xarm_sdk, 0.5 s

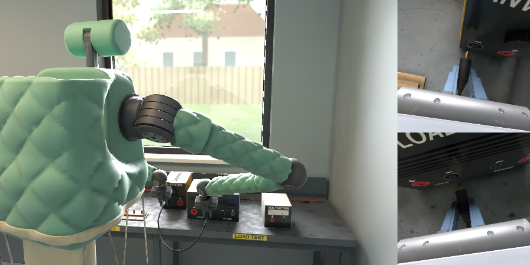R 694 -165 59, 43 11 -90, 26 -97 1, 21. L 737 125 61, 44 13 -89, 27 -96 0, 21. Base. Camera -759 -744 762, 91 39 -16, 40 -92 0
right.set_servo_cartesian([694.2, -164.9, 59.1, 179.6, -26.4, 15.3])
right.set_gripper_position(163)
left.set_servo_cartesian([736.9, 125.1, 61.3, -179.7, -27.1, 15.6])
left.set_gripper_position(163)
base.move(0.0, 0.0, 0.0)

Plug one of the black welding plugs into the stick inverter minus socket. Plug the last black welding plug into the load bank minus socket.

right.set_servo_cartesian([708.4, -146.6, 52.4, 179.7, -26.3, 15.8])
right.set_gripper_position(0)
left.set_servo_cartesian([759.5, 117.9, 54.4, -179.8, -27.1, 15.1])
left.set_gripper_position(0)
